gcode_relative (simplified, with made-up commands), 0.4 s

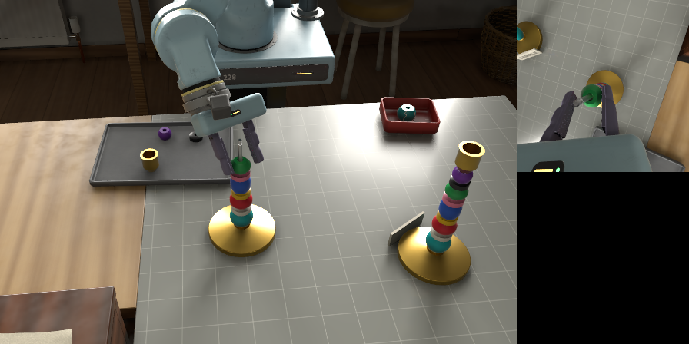R 719 -73 150, 55 28 -79, 45 -89 0, 40. Camera 1293 -91 656, -74 8 -67, 10 100 0

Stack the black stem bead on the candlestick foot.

G91 G1 X-7.8 Y-6.6 Z11.3
